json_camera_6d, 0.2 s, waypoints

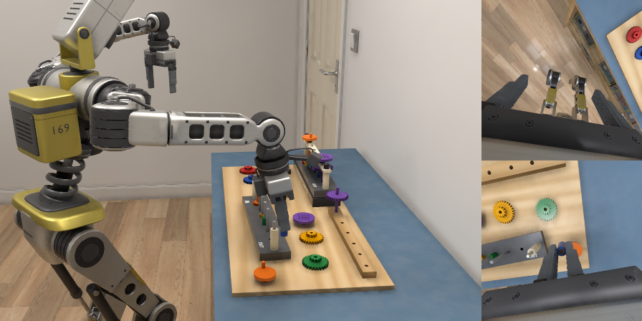R 90 130 1065, 19 92 34, 12 33 -94, 15. L -262 -244 1684, 1 94 33, 70 22 -67, 110. Base. Camera 610, -1 -94 -33
{"right": {"position": [0.090, 0.130, 1.065], "rotation": [0.974, -0.222, 0.044, 0.116, 0.325, -0.939], "gripper": 0.015}, "left": {"position": [-0.262, -0.244, 1.684], "rotation": [0.709, -0.242, 0.662, 0.705, 0.225, -0.673], "gripper": 0.110}, "base": [0.000, 0.000, 0.000]}

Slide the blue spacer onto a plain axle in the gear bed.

{"right": {"position": [0.081, 0.102, 1.108], "rotation": [0.975, -0.219, 0.045, 0.117, 0.329, -0.937], "gripper": 0.000}, "left": {"position": [-0.262, -0.245, 1.684], "rotation": [0.710, -0.242, 0.662, 0.704, 0.224, -0.673], "gripper": 0.110}, "base": [0.000, 0.000, 0.000]}
